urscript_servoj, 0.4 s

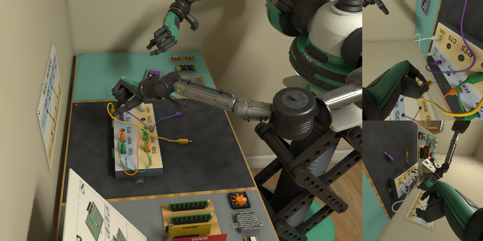R joints 128 106 -126 120 118 -36 -111, 477 -345 1020, 82 -3 -58, 3 100 -1, 14, tips 15 27 124, 15 68 126, 6 43 74, -10 40 66, -21 39 59. L joints 81 4 -87 58 74 -28 -59, 655 -154 940, 74 -8 -67, 14 99 4, 0, tips 18 -35 124, 17 -56 126, 6 -45 63, -10 -43 56, -22 -42 51. Torso joints 273. Base. Camera 842 734 1629, -33 -71 -63, -93 37 7
servoj([2.2293, 1.8416, -2.1949, 2.0873, 2.0648, -0.6325, -1.9376]) # right
rq_move(218) # right
set_thumb([0.015, 0.027, 0.124]) # right
set_index([0.015, 0.068, 0.126]) # right
set_middle([0.006, 0.043, 0.074]) # right
set_ring([-0.010, 0.040, 0.066]) # right
set_little([-0.021, 0.039, 0.059]) # right
servoj([1.4222, 0.0720, -1.5210, 1.0187, 1.2867, -0.4881, -1.0331]) # left
rq_move(255) # left
set_thumb([0.018, -0.035, 0.124]) # left
set_index([0.017, -0.056, 0.126]) # left
set_middle([0.006, -0.045, 0.063]) # left
set_ring([-0.010, -0.043, 0.056]) # left
set_little([-0.022, -0.042, 0.051]) # left
set_torso([0.273])
set_base([0.000, 0.000, 0.0000])

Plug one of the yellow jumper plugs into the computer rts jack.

servoj([2.2300, 1.8420, -2.1962, 2.0863, 2.0675, -0.6329, -1.9409]) # right
set_thumb([0.014, 0.026, 0.124]) # right
set_middle([0.006, 0.043, 0.073]) # right
servoj([1.3599, 0.0965, -1.5458, 1.0662, 1.1704, -0.4348, -0.9400]) # left
set_thumb([0.017, -0.048, 0.120]) # left
set_index([0.019, -0.041, 0.120]) # left
set_middle([0.006, -0.046, 0.062]) # left
set_base([0.000, 0.000, -0.0001])
